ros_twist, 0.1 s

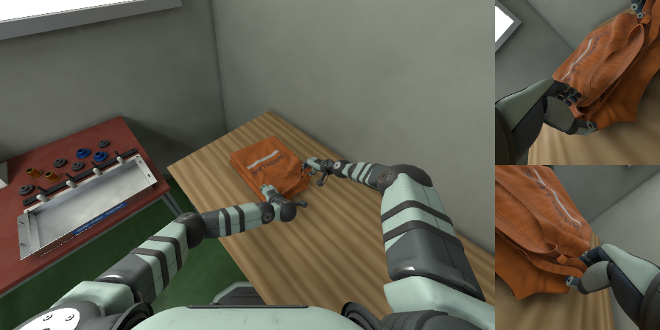R 641 -285 59, 15 8 -99, 86 49 17, 12, tips 13 27 104, 17 53 105, 3 51 105, -11 48 102. L 504 -101 62, 21 -2 -98, -90 -38 -19, 53, tips 12 -6 105, 18 -71 106, 3 -72 105, -10 -72 102. Base. Head 0 52. Camera 131 -3 765, 61 0 -79, 0 -100 0

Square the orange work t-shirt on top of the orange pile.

right_twist: {linear: {x: -0.012, y: -0.011, z: 0.023}, angular: {x: 0.00, y: 0.00, z: 0.00}}
right_gripper: {position: 0.013}
right_thumb: {thumb_x: 0.000, thumb_y: 0.000, thumb_z: 0.000}
right_index: {index_x: 0.000, index_y: 0.000, index_z: 0.000}
right_middle: {middle_x: 0.000, middle_y: 0.000, middle_z: 0.000}
right_ring: {ring_x: 0.000, ring_y: 0.000, ring_z: 0.000}
left_twist: {linear: {x: 0.000, y: 0.000, z: 0.000}, angular: {x: 0.00, y: 0.00, z: 0.00}}
left_gripper: {position: 0.053}
left_thumb: {thumb_x: 0.000, thumb_y: 0.000, thumb_z: 0.000}
left_index: {index_x: 0.000, index_y: 0.000, index_z: 0.000}
left_middle: {middle_x: 0.000, middle_y: 0.000, middle_z: 0.000}
left_ring: {ring_x: 0.000, ring_y: 0.000, ring_z: 0.000}
cmd_vel: {linear: {x: 0.000, y: 0.000}, angular: {z: 0.00}}
head: {pan: 0.00, tilt: 0.00}
